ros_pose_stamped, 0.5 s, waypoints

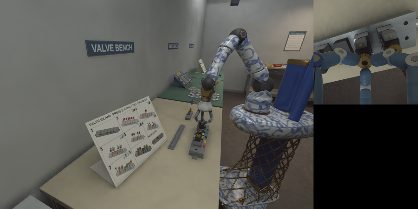R 434 21 105, 0 0 -100, -98 -21 0, 19, tips 0 -19 132, 14 8 132, -15 8 132. Base. Camera 834 800 565, -12 -92 -38, -99 13 1
pose: {position: {x: 0.4343, y: 0.0214, z: 0.1047}, orientation: {x: -0.777, y: 0.629, z: -0.002, w: 0.001}}
gripper: {position: 0.0186}
thumb: {thumb_x: 0.0000, thumb_y: -0.0190, thumb_z: 0.1323}
index: {index_x: 0.0142, index_y: 0.0080, index_z: 0.1325}
middle: {middle_x: -0.0146, middle_y: 0.0080, middle_z: 0.1324}
base: {forward: 0.0000, left: 0.0000, turn_left: 0.000}

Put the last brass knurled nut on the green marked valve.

pose: {position: {x: 0.4347, y: 0.0222, z: 0.0980}, orientation: {x: -0.594, y: 0.804, z: -0.002, w: 0.001}}
gripper: {position: 0.0036}
thumb: {thumb_x: 0.0000, thumb_y: -0.0132, thumb_z: 0.1290}
index: {index_x: 0.0074, index_y: 0.0040, index_z: 0.1282}
middle: {middle_x: -0.0094, middle_y: 0.0020, middle_z: 0.1283}
